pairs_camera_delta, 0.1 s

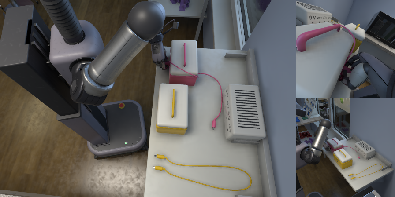R 82 -145 859, 42 44 79, -16 90 -41, 1, tips 11 30 89, 15 49 91, 5 37 52, -8 36 47. Base. Camera 746, -4 -42 -91

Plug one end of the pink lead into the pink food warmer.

position x=+3 y=+0 z=+0 rotation rx=+0.1 ry=+0.1 rz=-0.1 grip=-1 thumb thumb_x=+7 thumb_y=+20 thumb_z=-12 index index_x=+5 index_y=-21 index_z=-15 middle middle_x=+0 middle_y=+0 middle_z=+0 ring ring_x=+0 ring_y=+0 ring_z=+1 | base forward=+0 left=+0 turn_left=+0.0
